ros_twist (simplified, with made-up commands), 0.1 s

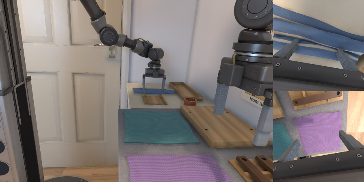R 519 -402 180, 0 0 -100, 0 -100 0, 110. L 538 333 26, 0 0 -100, 100 -9 0, 108. Base. Camera 267 -686 335, 15 94 -30, 99 -15 5

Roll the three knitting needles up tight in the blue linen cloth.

right_twist: {linear: {x: 0.000, y: 0.000, z: 0.000}, angular: {x: 0.00, y: 0.00, z: 0.00}}
right_gripper: {position: 0.110}
left_twist: {linear: {x: 0.001, y: 0.007, z: 0.002}, angular: {x: 0.00, y: 0.00, z: 0.00}}
left_gripper: {position: 0.108}
cmd_vel: {linear: {x: 0.000, y: 0.000}, angular: {z: 0.00}}
